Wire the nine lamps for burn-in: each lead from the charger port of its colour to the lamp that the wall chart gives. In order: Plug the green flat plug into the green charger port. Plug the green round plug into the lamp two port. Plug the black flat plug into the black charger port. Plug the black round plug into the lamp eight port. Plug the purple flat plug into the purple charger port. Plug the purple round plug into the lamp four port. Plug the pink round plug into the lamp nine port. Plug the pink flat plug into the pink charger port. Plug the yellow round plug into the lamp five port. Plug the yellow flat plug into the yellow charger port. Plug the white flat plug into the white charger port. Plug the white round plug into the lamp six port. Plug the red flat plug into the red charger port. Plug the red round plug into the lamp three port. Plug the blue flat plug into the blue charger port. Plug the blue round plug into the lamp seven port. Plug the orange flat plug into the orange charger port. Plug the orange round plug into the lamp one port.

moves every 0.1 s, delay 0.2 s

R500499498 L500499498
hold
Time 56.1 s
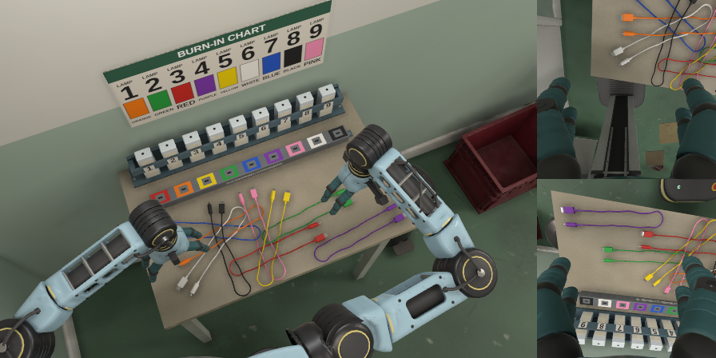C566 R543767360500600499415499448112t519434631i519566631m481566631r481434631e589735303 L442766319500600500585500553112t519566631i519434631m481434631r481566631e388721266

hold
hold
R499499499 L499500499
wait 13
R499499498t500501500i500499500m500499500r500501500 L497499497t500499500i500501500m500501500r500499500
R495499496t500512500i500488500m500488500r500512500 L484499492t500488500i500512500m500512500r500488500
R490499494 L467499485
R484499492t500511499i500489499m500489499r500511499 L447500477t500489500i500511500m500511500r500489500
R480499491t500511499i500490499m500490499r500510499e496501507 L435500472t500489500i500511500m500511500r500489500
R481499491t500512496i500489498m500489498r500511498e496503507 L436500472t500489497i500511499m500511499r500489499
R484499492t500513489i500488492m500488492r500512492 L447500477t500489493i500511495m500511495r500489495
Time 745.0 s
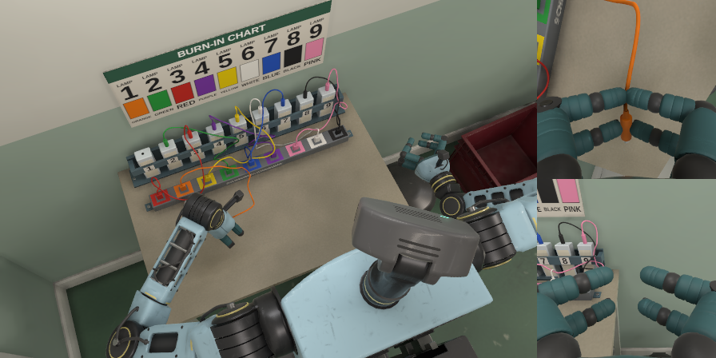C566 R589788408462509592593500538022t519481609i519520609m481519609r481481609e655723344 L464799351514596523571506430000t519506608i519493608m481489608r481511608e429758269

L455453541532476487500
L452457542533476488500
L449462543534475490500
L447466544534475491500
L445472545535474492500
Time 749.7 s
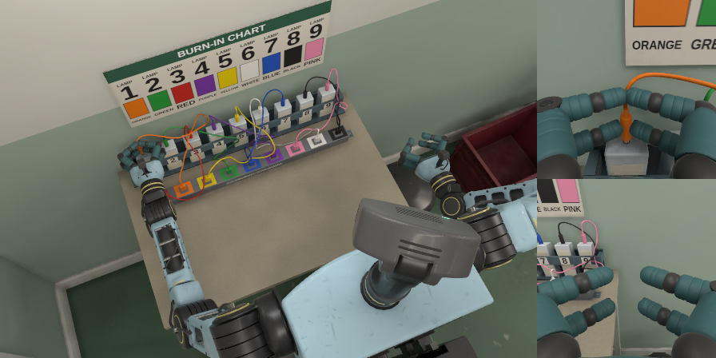C566 R590788408462509592593500538022t519481609i519520609m481519609r481481609e655723344 L404790404462501593593502538000t519506608i519493609m481489608r481511608e455778284

L499509500m500512491
L499510500t500492494
L499511500
hold
hold
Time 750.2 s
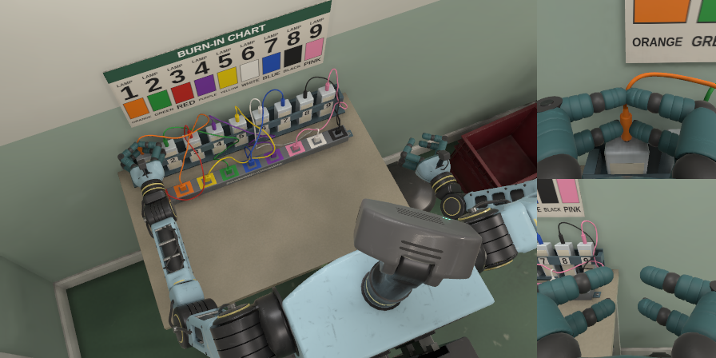C566 R590788408462509592593500538022t519481609i519520609m481519609r481481609e655723344 L404791404462500593593502538000t519505608i519494608m481490608r481510607e455777285

L499506500
hold
hold
L499503499t500494495i500510491m500510492r500490493
L500501498t500501498i500502496m500503497r500497497
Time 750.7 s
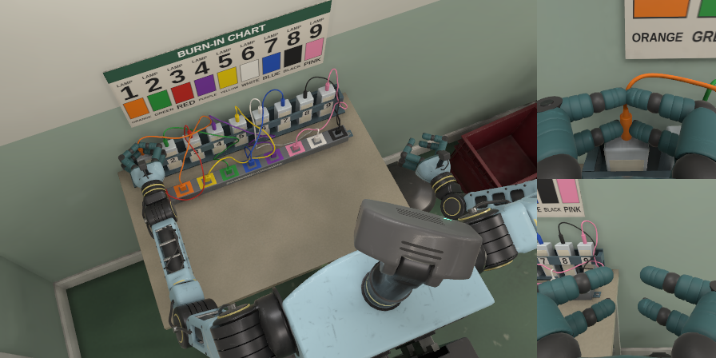C566 R590788408462509592593500538022t519481609i519520609m481519609r481481609e655723344 L404792404462500593593502538000t519505608i519494608m481490608r481510607e455777285

L500501497t500510501i500491500m500495501r500506501
L501501496t500513501i500487501m500492501r500509502
L502500492t500513502i500487502m500491502r500509502
L504497488t500506500i500493501m500494501r500506501
L507492480m500498500r500502500
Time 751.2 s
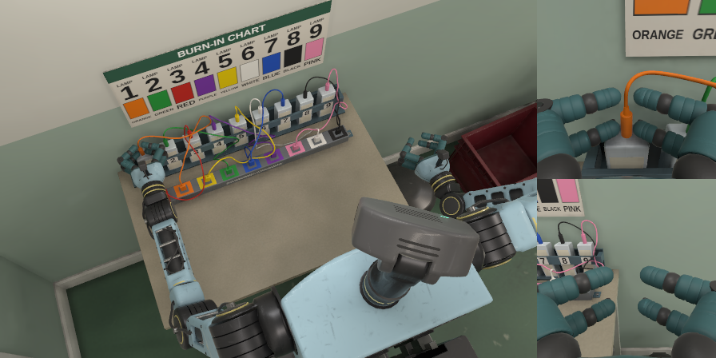C566 R589788408462509592593500538022t519481609i519520609m481519609r481481609e655723344 L404793404462501593593502538014t519516609i519485608m481484608r481516608e455778284

L509488472t500499500
L513485459500501500500
L515486446
L516489435499502499500
L517493429499502499500
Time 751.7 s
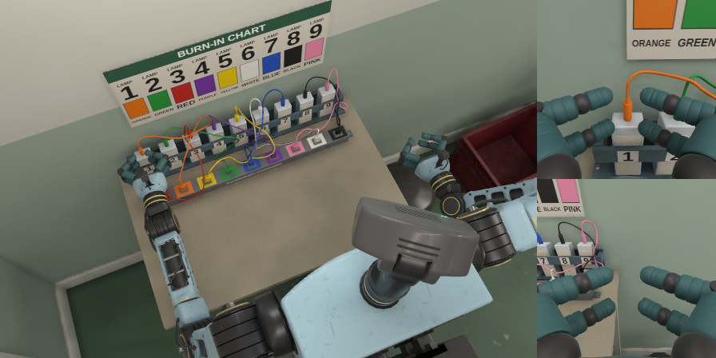C566 R589788408462509592593500538022t519481609i519520609m481519609r481481609e655723344 L408789393462501593593502538022t519519609i519481609m481481609r481520609e459781275

L517497427499501498500
L517500426499501498500
L517502427498500498500
L518503429498499499500
L516503436498498499500
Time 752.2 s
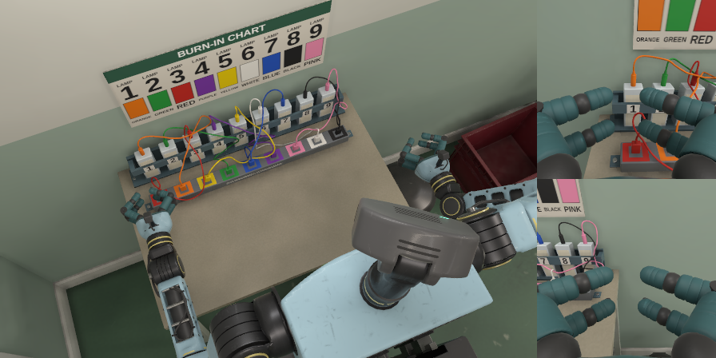C566 R589788408462509592593500538022t519481609i519520609m481519609r481481609e655723344 L415787364464505593593500536022t519519609i519481609m481481609r481520609e465778246

L514502446498498499500
L510501459
L507500472
L503500484
hold
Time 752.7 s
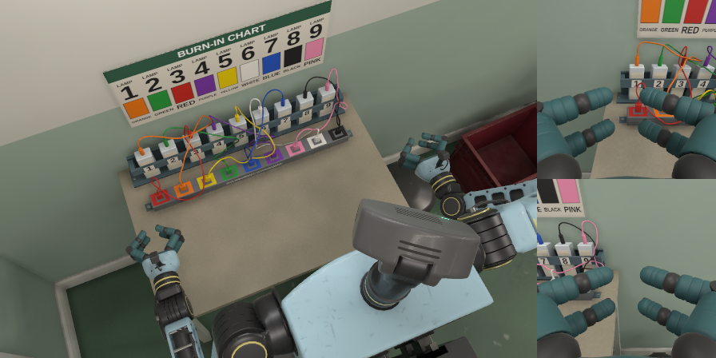C566 R590788408462509592593500538022t519481609i519520609m481519609r481481609e655723344 L421788342462509592593500538022t519519609i519481609m481481609r481520609e472766224

hold
L500500499
hold
hold
hold
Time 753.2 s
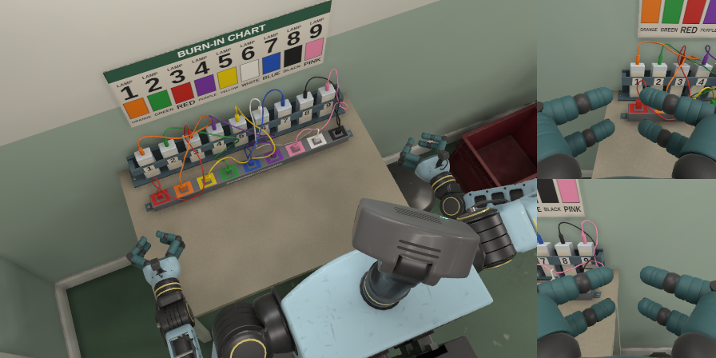C566 R589788408462509592593500538022t519481609i519520609m481519609r481481609e655723344 L421788339462508592593500538022t519519609i519481609m481481609r481520609e473763221

hold
hold
hold
hold
hold
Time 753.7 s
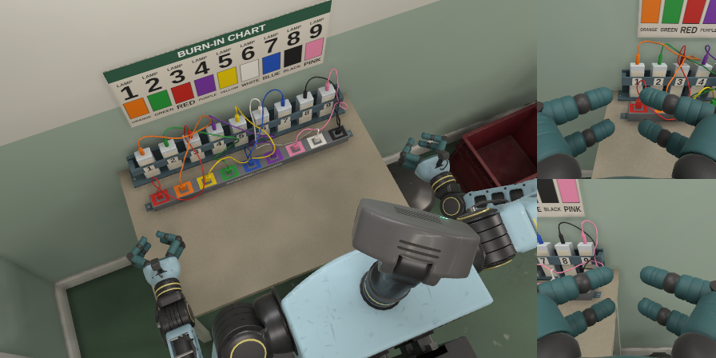C566 R589788408462509592593500538022t519481609i519520609m481519609r481481609e655723344 L421788339462508592593500538022t519519609i519481609m481481609r481520609e473763221

done
